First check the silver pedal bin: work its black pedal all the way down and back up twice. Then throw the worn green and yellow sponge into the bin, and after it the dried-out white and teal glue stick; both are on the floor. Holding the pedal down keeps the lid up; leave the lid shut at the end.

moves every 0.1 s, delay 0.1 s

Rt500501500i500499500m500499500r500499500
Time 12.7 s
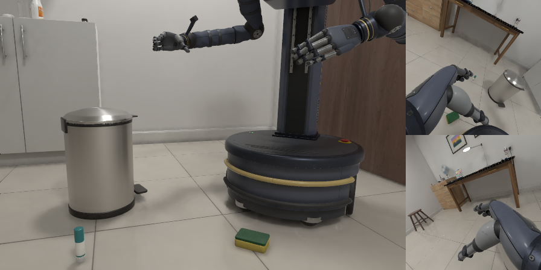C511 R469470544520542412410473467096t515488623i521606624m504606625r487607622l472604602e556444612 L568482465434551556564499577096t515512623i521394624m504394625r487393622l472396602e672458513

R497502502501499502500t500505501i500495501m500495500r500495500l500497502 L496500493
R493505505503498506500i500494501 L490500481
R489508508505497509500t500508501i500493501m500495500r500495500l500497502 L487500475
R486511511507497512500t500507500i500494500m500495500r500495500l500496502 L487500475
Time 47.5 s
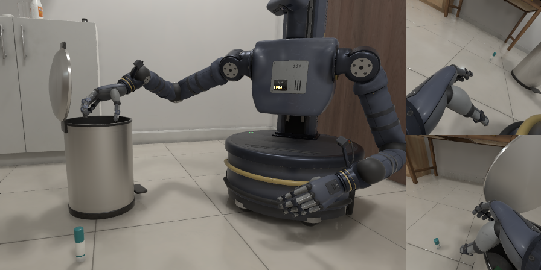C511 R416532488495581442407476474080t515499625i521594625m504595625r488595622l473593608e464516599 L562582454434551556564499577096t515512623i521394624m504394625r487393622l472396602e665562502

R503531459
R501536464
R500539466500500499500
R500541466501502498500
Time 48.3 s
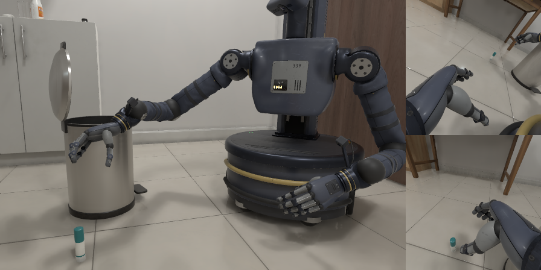C511 R417564458497582443404482479080t515499625i521594625m504595625r488595622l473593608e466538568 L562582454434551556564499577096t515512623i521394624m504394625r487393622l472396602e665562502

R495545473499508493500
R494545479499508494500
R495543485499506495500
R497538491e510509483
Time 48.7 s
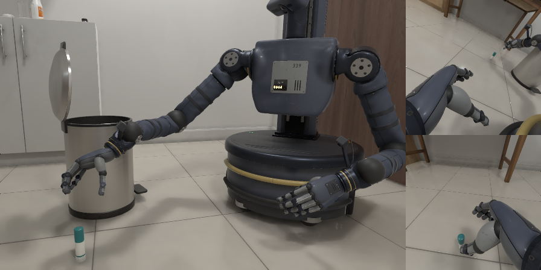C511 R415583448498582442401490489080t515499625i521594625m504595625r488595622l473593608e472546553 L562582454434551556564499577096t515512623i521394624m504394625r487393622l472396602e665562502

R499529496
R500516500500501500500
hold
hold
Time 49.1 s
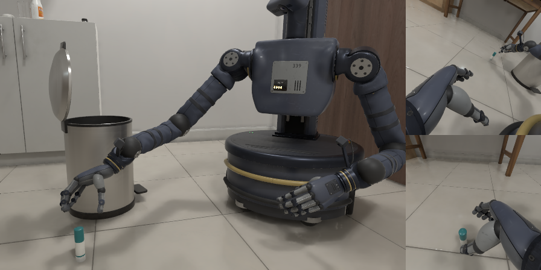C511 R414591447498582442401491490080t515499625i521594625m504595625r488595622l473593608e474548551 L562582454434551556564499577096t515512623i521394624m504394625r487393622l472396602e665562502

hold
R499509497t500503500i500494501m500496500r500496500l500495502
R499519493t500511500i500488501m500488500r500488500
R499526490i500489500l499495501
R499527489t500508500i500497500m500495500r500495500l500496500
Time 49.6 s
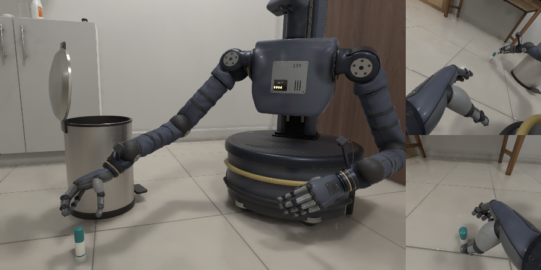C511 R414596445498582442401491490066t515506625i521586626m504587625r488587622l473589609e476549546 L562582454434551556564499577096t515512623i521394624m504394625r487393622l472396602e665562502

R499526489500501500500t500502500i500498500m500498500r500498500l500497500
R499521490t500499500
R500516492t500505500i500495500m500497500
R500512494t500501500i500499500m500499500
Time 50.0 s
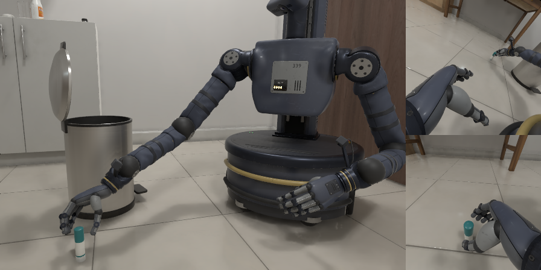C511 R414606441498582442401491491058t515510625i521582626m504583625r488583622l473585609e480549537 L562582454434551556564499577096t515512623i521394624m504394625r487393622l472396602e665562502

R500507496t500508499i500496499m500497499
Rt500499500i500502500m500501500
Rt500498500i500502500m500501500
hold
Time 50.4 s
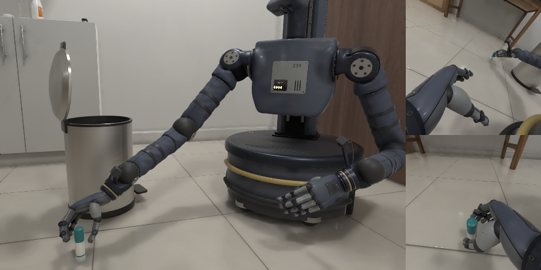C511 R414609440498582442401491491052t515514625i521581625m504582625r488583622l473585610e481549535 L562582454434551556564499577096t515512623i521394624m504394625r487393622l472396602e665562502

Rt500504500i500495500m500496500r500496500l500497500
Rt500512500i500488500m500488500r500488500l500489500
Ri500488500m500488500r500488500
Rt500511500i500487500m500488500r500488500l500490499
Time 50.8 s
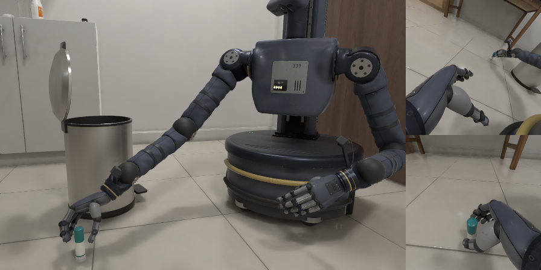C511 R414609440498582442401491491040t515519625i521574626m504575625r488576622l473578610e481549535 L562582454434551556564499577096t515512623i521394624m504394625r487393622l472396602e665562502

Rt500511500i500487500m500488500r500488500l500490500
Rt500511500i500493500m500488500r500488500l500489500
Rt500505500i500494500m500495500r500494500l500490500
Rt500504498i500496499m501500499r500494500l500492500
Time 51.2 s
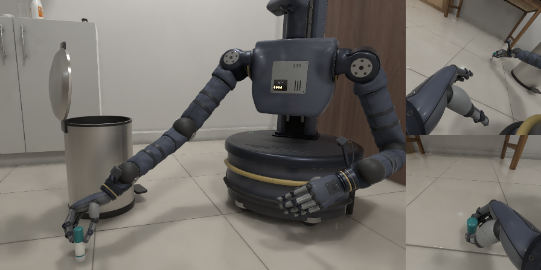C511 R414609440498582442401491491020t515528626i521563626m503562626r488561622l473565609e481549535 L562582454434551556564499577096t515512623i521394624m504394625r487393622l472396602e665562502

Rt501511496i499492497m501498498
Rt501518494i499490496m500496498
Rt501519494
Ri499489497m500495498r500499500l500499500
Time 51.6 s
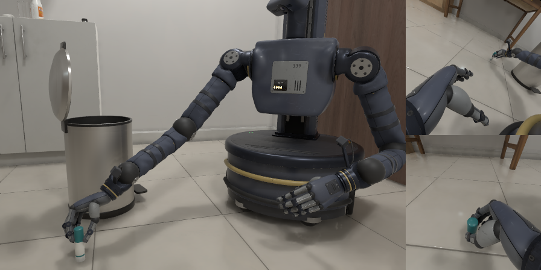C511 R414609440498582442401491491018t515529624i521561626m504563625r488557622l472558609e481549535 L562582454434551556564499577096t515512623i521394624m504394625r487393622l472396602e665562502

Rt501512497i500492498
hold
Ri500491497
R500498500
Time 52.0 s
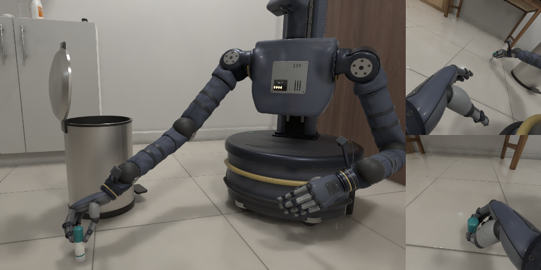C511 R414609440498582442401491491018t515530624i522562626m504563625r488556622l472558609e481549535 L562582454434551556564499577096t515512623i521394624m504394625r487393622l472396602e665562502

R500488500
R500477501
R500465502e488496518
R500456504e486494521
